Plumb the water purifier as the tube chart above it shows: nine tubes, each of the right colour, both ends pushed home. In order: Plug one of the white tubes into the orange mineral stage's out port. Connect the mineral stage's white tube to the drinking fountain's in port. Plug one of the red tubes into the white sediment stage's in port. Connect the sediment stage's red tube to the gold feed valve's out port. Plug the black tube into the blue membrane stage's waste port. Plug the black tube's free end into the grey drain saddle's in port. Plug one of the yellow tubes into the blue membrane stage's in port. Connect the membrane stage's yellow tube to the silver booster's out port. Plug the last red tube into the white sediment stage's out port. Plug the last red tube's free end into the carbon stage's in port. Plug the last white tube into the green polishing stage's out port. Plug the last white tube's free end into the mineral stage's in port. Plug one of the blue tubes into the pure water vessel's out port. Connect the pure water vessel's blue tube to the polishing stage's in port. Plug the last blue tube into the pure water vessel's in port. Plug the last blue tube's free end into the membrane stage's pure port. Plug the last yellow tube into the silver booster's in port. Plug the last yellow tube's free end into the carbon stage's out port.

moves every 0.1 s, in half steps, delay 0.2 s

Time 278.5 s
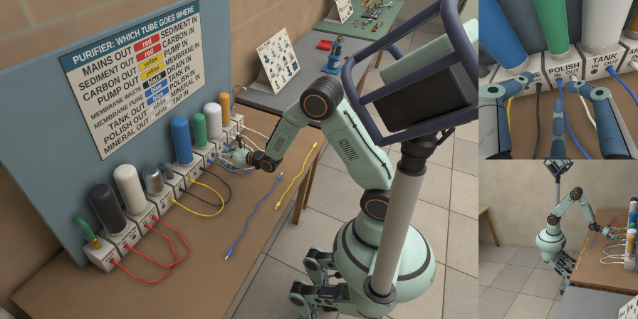C543 R481715489424541550564554555046t500448647i517511646m482511646e559609436

R515478491536474460500
R517478491536474460500
R517478491536472462500
R517480491536470462500
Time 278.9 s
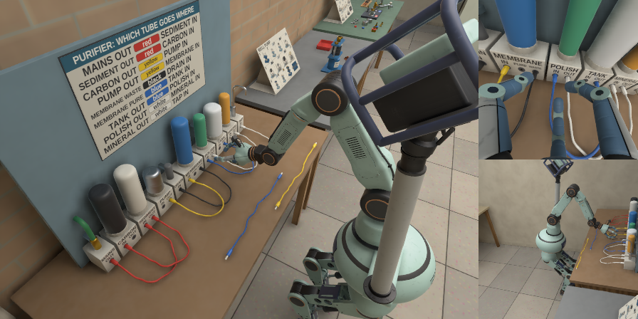C543 R484710486428549548562515577046t500448647i517511646m482511646e565603432

R519484491536468460500
R521488491536466458500
R524496493534464458500
R526502495535462456500
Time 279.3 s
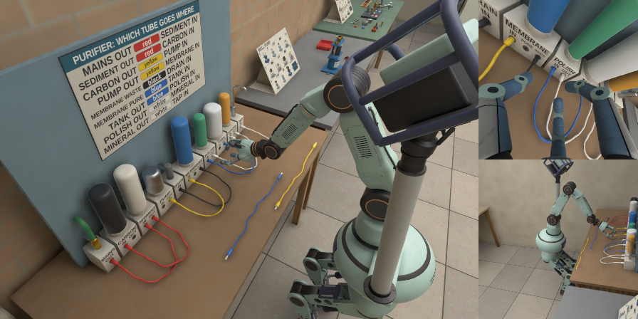C543 R488707485432556546543480588046t500448647i517511646m482511646e570599429

R528504496535458454500
R528504496535456456500
R528504496533454456500
R526506493528456458500
